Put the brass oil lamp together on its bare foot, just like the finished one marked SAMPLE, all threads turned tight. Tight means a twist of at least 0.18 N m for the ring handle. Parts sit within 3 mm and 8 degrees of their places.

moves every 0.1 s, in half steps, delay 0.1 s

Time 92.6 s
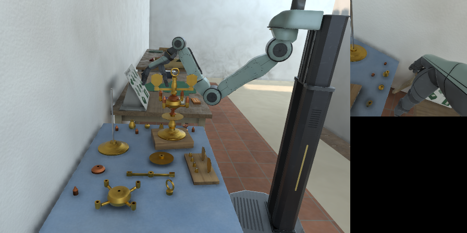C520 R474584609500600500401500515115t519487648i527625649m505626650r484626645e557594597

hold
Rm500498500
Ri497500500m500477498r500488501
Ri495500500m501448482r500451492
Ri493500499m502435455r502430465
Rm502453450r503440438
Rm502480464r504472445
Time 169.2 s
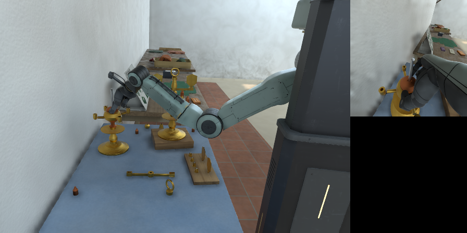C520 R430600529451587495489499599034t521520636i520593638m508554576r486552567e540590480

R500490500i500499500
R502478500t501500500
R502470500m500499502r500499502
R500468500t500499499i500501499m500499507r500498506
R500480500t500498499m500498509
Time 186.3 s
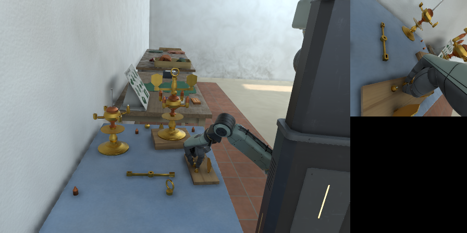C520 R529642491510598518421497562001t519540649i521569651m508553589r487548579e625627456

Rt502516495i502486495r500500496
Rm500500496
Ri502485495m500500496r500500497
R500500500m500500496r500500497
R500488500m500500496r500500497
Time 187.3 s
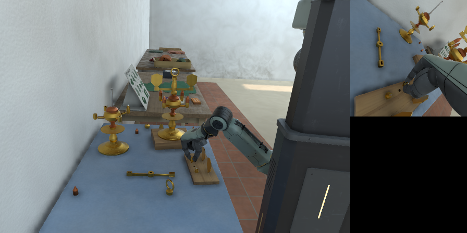C520 R522633493510598518423496563000t519542649i522568651m508553578r487550570e608627458

R413450524500508500500t502507498r500501499
R413450522500508502500
R413450522500508502500
R413450522500508500500t502508498i502491497
R413450524500508502500
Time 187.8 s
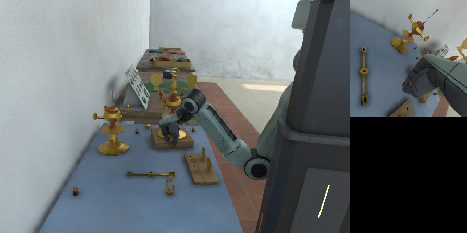C520 R497620499512598517428497569000t519542649i522568651m508553577r487551569e576619463

R413450524500508502500t502509497i502490496
R415450521500508502500t501511497i501489496m500501499r500501499
R413450522502508502500t502512496i502488496
R413450524502508502500t502513496i502486495
R413450524500506502500t502515496i502485495m500500499
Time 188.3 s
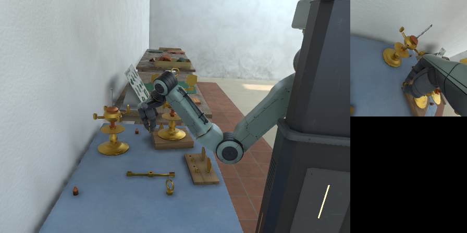C520 R473606506514598516434497575000t519542649i522568650m508554577r487552568e551604467

R413450522500506502500
R415454521500506502500
R422464520501506504500t503514495
R432476516501504504500
R445490511500502502500
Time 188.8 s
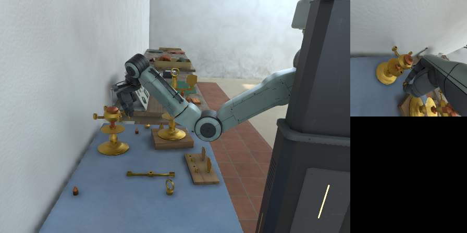C520 R450594511515598515439498579000t519543649i522568651m508554576r487552568e533584470

R461500508
R480504504
hold
R500502500t502512497i502487495
R500500500500500502500t502507498i501491497
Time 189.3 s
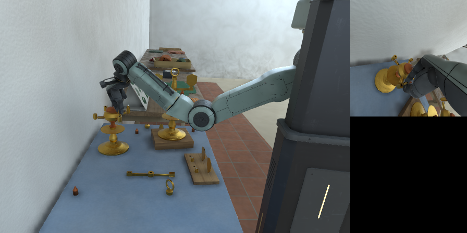C520 R443594513515598515440497580000t519543648i522568651m508554576r487552568e530580471

R500502500t502506499i501492498
R502506500499500504500i501493498m500500501r500499501
R502508502499500506500
R502510502m500499502
R500510500500500502500
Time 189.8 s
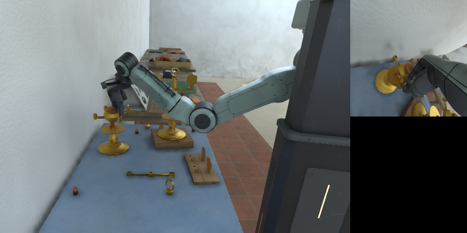C520 R443595513512598515440496580001t519541649i522568651m508554577r487551568e532582471

R500508500
hold
hold
hold
R500504500t501504499i501496499
R500508500t501500500i500499500
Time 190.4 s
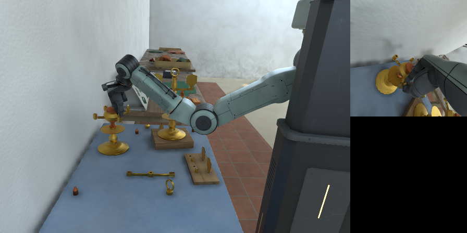C520 R443596513512598515440495580000t519541649i522568651m508553578r487551569e532583471

R500506500t500499500i500501500
Rt500499500
Rt500499500i500501500
Rt500499500i500501500
Rt500495500i499506500
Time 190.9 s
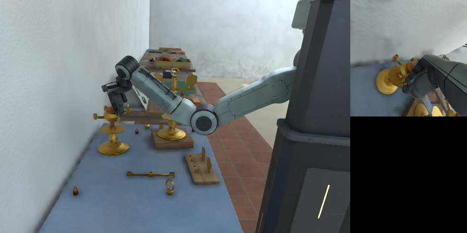C520 R443598513512598515440495580003t519539649i522569651m508553578r487551569e532583471

R500498500t501493499i499509499m500500502r500498505
R500486500t500491499i498511499m500497505r500498507
R506474501t500495500m500499508r500498508
R538478505t500498500i499503500m500501506r500499506
R571494506500498502500t500501500m499501505r500500504
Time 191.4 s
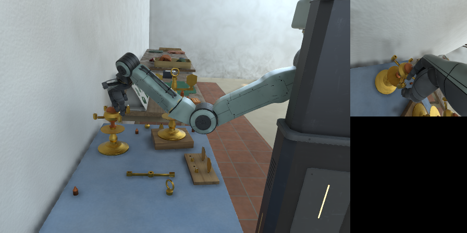C520 R446594513511598515440495580017t519530649i520581650m508552585r487548577e533584471

R588518492500494500500
R591538474502492498500m500500503r500500501
R588548460502492498500
R585550456500492498500
R588548460499492496500m500500501
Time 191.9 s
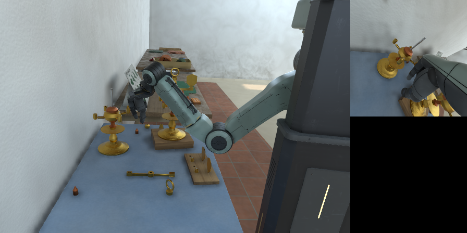C520 R470603507509598516435493575016t519532649i520581650m508552589r487548579e552604467

R588548462499492496500
R588548460499492496500
R587550458499492496500
R588550460499492496500
R588548460499494496500
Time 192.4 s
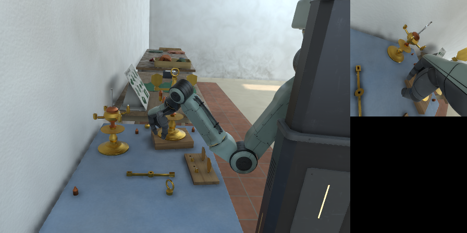C520 R494616496509598518429494570016t519532649i520581650m508552589r487548579e576619461

R588548460499494496500
R588548462499492496500
R588548460499492496500
R586548462499492496500
R579544466498494498500
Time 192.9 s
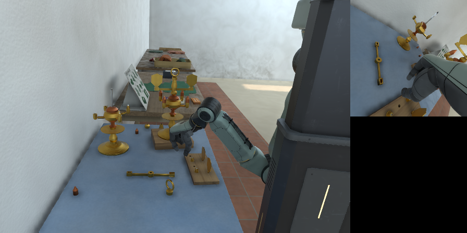C520 R518629486510598519424495564016t519532649i520581650m508552589r487548579e606627457

R567538470498494498500
R551530478
R534522485500498498500
R517512493500498498500
R506504499
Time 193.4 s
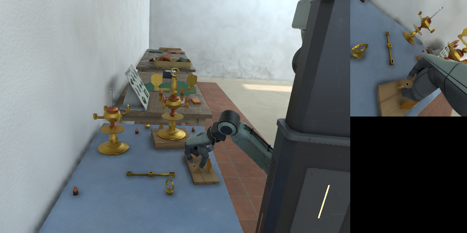C520 R530636480510598518421496562016t519532649i520581650m508552589r487548579e623627457

hold
hold
R500510498t500501500i500498500
R500522498t500505500i500495500
R500526500
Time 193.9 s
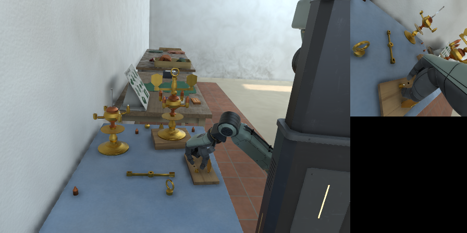C520 R530638480510598518421497562013t519533649i520579650m508552589r487548579e625627457

R502526500t500504500i501495500
R500520500t500504500i501495500
R500512500t500504500i501495500
Rt500504500i500495500
R500504500t500504500i500495500
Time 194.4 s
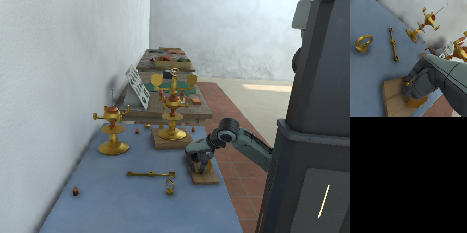C520 R530642480510598518421497562004t519539649i521571650m508552589r487548579e627626458

Rt500505500i500495500
Rt501505500i501494500
Rt501502499i500498499
Rt501507498i501493498m500500499r500500499
Rt502513496i502489495m500500496r500500496
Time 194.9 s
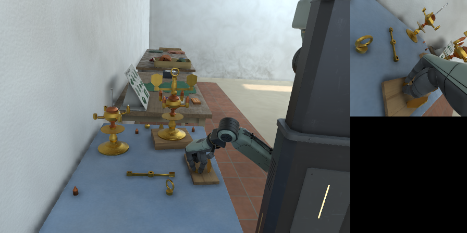C520 R530642480510598518421497562001t519540649i522568651m508552589r487548579e627626457

Rt502516495i502486495
R500500500m500500496r500500496
R500488500m500500496r500500497
R496470501t503512497i502488496m500500496r500500497
R471460508502498500500t502507498i501491497m500500496r500501497
